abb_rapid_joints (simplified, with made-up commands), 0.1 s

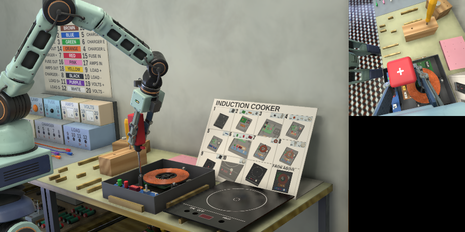R joints 71 33 40 106 0 61 -123, 395 -184 188, 0 41 -91, 100 0 0, 41. Torso joints 377. Base. Camera -723 -1419 613, 71 67 -21, 67 -74 -7
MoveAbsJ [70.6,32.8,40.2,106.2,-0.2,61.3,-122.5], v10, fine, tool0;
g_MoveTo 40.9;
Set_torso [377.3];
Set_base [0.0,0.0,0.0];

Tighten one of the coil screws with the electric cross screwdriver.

MoveAbsJ [70.3,33.5,39.9,106.3,-0.4,60.6,-122.5], v30, fine, tool0;
g_MoveTo 27.9;
